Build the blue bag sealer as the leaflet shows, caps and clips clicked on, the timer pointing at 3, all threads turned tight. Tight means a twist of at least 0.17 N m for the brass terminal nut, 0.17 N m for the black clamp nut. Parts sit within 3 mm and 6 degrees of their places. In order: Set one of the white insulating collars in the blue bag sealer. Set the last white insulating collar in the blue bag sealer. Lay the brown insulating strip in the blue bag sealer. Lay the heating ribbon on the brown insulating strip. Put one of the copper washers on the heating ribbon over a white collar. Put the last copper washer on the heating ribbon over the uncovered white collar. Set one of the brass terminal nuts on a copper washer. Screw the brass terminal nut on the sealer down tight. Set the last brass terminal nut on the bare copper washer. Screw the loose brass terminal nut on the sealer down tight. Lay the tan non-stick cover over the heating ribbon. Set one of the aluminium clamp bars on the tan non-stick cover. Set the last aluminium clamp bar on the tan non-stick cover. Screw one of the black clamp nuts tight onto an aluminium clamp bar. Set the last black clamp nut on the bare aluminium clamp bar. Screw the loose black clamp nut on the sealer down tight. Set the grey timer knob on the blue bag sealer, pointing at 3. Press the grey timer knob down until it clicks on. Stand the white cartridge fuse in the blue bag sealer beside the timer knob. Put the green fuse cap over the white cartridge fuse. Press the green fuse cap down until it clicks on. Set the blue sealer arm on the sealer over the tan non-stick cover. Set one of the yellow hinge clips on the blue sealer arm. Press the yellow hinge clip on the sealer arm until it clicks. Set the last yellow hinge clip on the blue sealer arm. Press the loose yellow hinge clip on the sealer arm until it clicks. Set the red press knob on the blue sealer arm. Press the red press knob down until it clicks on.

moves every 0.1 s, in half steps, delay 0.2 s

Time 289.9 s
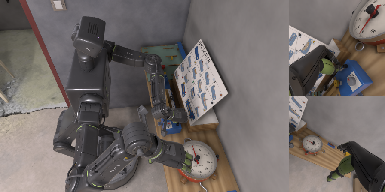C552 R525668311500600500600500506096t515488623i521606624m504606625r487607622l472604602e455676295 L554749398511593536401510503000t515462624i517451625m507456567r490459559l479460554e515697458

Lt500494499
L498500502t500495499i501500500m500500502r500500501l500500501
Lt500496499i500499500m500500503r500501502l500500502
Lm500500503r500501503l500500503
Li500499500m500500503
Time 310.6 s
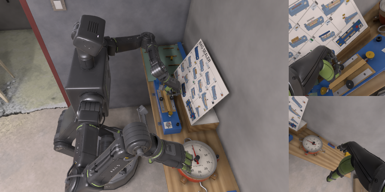C552 R525668311500600500600500506096t515488623i521606624m504606625r487607622l472604602e455677294 L548746446501600499400501499000t518464606i520447607m506456564r490458557l478459552e507705519

L482484605500498502500e430486578
L486488607500496500500e422486576
L490496608500496500500e418486568
L496506606500496500500
L502514606500496500500
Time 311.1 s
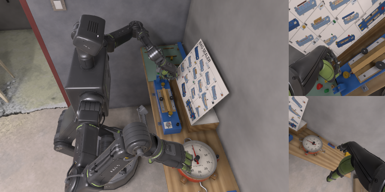C552 R525668311500600500600500506096t515488623i521606624m504606625r487607622l472604602e455677294 L544743477500600499400500496000t518464606i520447607m506456564r490458557l478459552e484699546

L508524605500496500500
L512534601t500498500i501504498
L517540599500496500500
L519544597
L521546593500496500500t500496499
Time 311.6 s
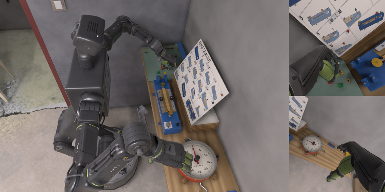C552 R525668311500600500600500506096t515488623i521606624m504606625r487607622l472604602e455677294 L547749503500600499400500493000t518464606i520447607m506456564r490458557l478459552e468699555

L521546593
L521546593502498500500
L519544591502496498500e494498502
L516540573500496498500
L511532553
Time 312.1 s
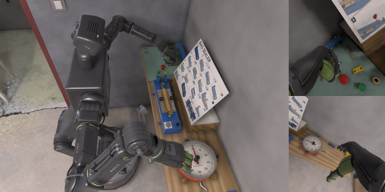C552 R525668311500600500600500506096t515488623i521606624m504606625r487607622l472604602e455677294 L554763531500600500401500490000t518464607i520448607m506456564r490458557l478459552e460700557

L505532526
L502526508
L498514500
hold
L498498500
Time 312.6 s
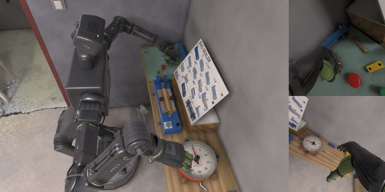C552 R525668311500600500600500506096t515488623i521606624m504606625r487607622l472604602e455677294 L556771538500600499401500489000t518464607i520448607m506456564r490458557l478459552e461702557

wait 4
L500496498
hold
hold
hold
L500502502
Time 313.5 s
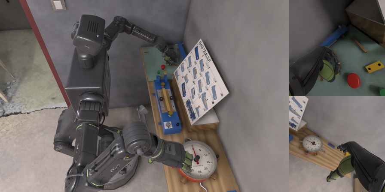C552 R525668311500600500600500506096t515488623i521606624m504606625r487607622l472604602e455677294 L556771538500600499401500489000t518464607i520448607m506456564r490458557l478459552e461702557

L502506502
L502508502
L500506502
Lt501495498
hold
hold
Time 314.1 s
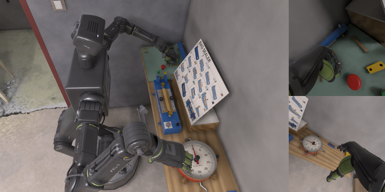C552 R525668311500600500600500506096t515488623i521606624m504606625r487607622l472604602e455677294 L556773538500600499401500489000t518464607i520448607m506456564r490458557l478459552e462703556

hold
hold
hold
L498500500
hold
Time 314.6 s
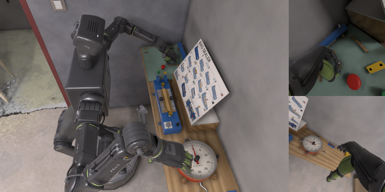C552 R525668311500600500600500506096t515488623i521606624m504606625r487607622l472604602e455677294 L556773538500600499401500489000t518463607i520447607m506456564r490458557l478459552e462703556

hold
Lt501497499i500503499
Lt500499500i500501500
Lt500501500i500499500
Lt500504500i500497500
